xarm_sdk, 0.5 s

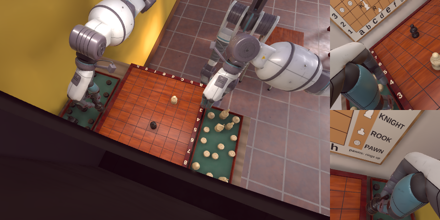R 815 -381 162, 0 0 -100, 98 -21 0, 0, tips 21 43 154, 24 71 155, 9 55 83. L 543 20 126, 1 0 -100, -100 -3 -1, 14, tips 21 -34 153, 23 -82 155, 8 -54 92. Base. Camera 890 30 754, -31 -21 -93, -53 85 -1
right.set_servo_cartesian([815.2, -381.0, 161.5, 180.0, -0.3, 77.7])
right.set_gripper_position(0)
right.move_thumb(21.4, 43.4, 153.8)
right.move_index(24.1, 71.4, 155.4)
right.move_middle(8.8, 54.8, 83.2)
left.set_servo_cartesian([542.7, 20.1, 126.3, -179.6, 0.0, -88.3])
left.set_gripper_position(98)
left.move_thumb(21.1, -33.8, 153.0)
left.move_index(23.4, -81.6, 155.2)
left.move_middle(8.5, -54.0, 92.4)
base.move(0.0, 0.0, 0.0)

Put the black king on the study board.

right.set_servo_cartesian([818.2, -259.4, 139.2, 180.1, -0.2, 77.7])
right.move_thumb(22.3, 50.0, 151.9)
right.move_index(25.1, 64.3, 153.4)
right.move_middle(8.8, 54.8, 83.0)
left.set_servo_cartesian([515.8, 109.6, 128.7, -179.8, 0.1, -88.3])
left.set_gripper_position(94)
left.move_thumb(21.3, -33.4, 153.1)
left.move_middle(8.5, -53.4, 91.9)
base.move(-0.1, -0.1, 0.0)
